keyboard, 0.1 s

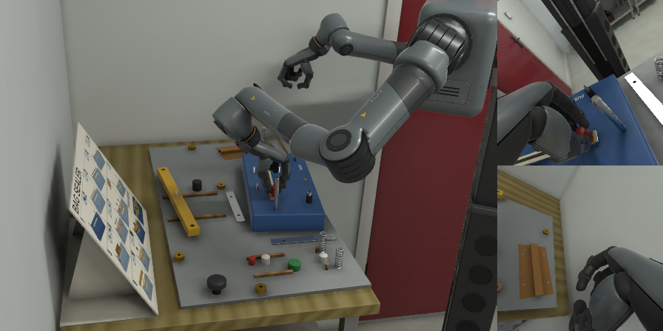R 164 632 1858, 0 100 0, -94 1 35, 4, tips 17 32 108, 25 61 109, 6 44 75, -13 40 66. L 85 739 1403, 3 100 -1, -94 2 -34, 7, tips 17 -36 123, 25 -60 124, 6 -59 124, -14 -42 56. Base. Camera 840, 1 44 90, 100 -3 0

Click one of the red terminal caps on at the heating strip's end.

L> f2 x7 thumb 0 3 1 index 0 -1 0 middle 0 -2 1
